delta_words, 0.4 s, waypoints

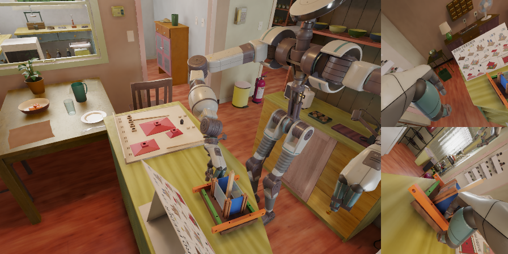R 109 770 690, -30 91 -28, 40 -15 -91, 21, tips 24 33 153, 25 95 155, 8 54 93. L 406 474 364, 0 100 0, 77 0 63, 15, tips 21 -33 153, 23 -83 155, 8 -54 93. Base. Camera 822, 1 56 83, 100 -2 0

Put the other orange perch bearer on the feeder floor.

R up 3 open 4t498495500i497497499m500500500 L down 1 close 1t500500500i500501500m500500500 B500501500
